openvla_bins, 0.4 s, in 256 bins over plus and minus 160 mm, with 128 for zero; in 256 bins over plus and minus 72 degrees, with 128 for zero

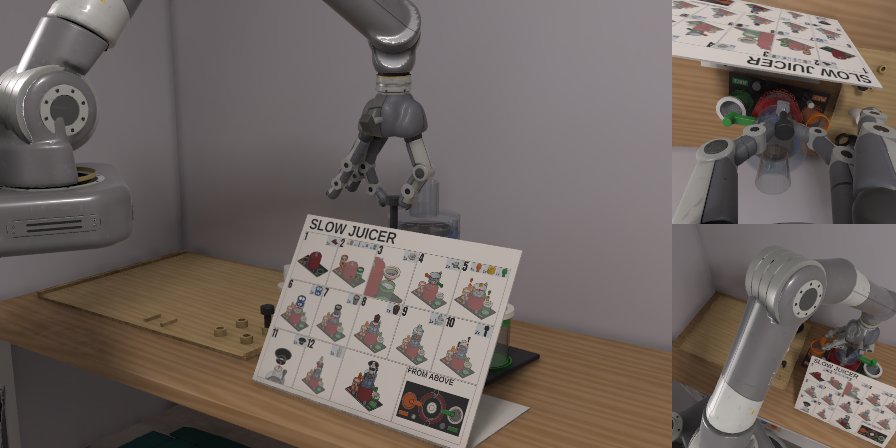R 99 -50 1508, 2 96 27, -82 -14 55, 21, tips 0 -23 175, 30 106 172, 0 21 178, -30 106 171. Base. Camera 595, -2 -97 -22

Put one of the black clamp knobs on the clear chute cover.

128 135 130 128 128 128 10 128 128 128 128 128 128 128 128 128 128 128 128 128 128 128
